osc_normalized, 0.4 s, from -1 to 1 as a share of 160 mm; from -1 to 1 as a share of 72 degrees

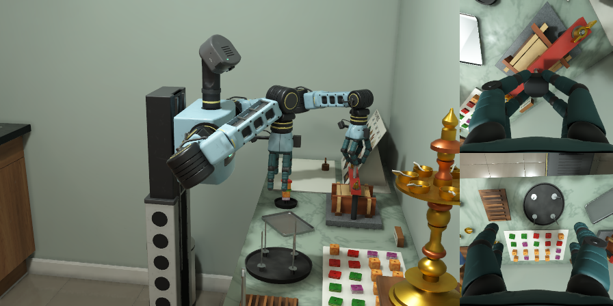R 319 -328 294, 0 0 -100, 0 100 0, 112, tips 19 -66 131, 19 66 131, -19 66 131, -19 -66 131. L 545 163 209, -1 0 -100, 70 72 -1, 15, tips 19 15 130, 19 -16 130, -19 -18 130, -19 18 130. Base. Camera 441 -1689 776, -18 94 -29, 98 19 0

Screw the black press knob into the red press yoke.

[0.000, 0.000, 0.000, 0.000, 0.000, 0.000, -1.00, 0.000, 0.000, 0.000, 0.000, 0.000, 0.000, 0.000, 0.000, 0.000, 0.000, 0.000, 0.000, -0.001, 0.000, 0.005, 0.000, 0.000, 0.000, 1.00, 0.000, -0.006, -0.006, 0.006, 0.012, -0.010, 0.006, 0.005, -0.007, 0.006, -0.005, -0.007, 0.000, 0.000, 0.000]
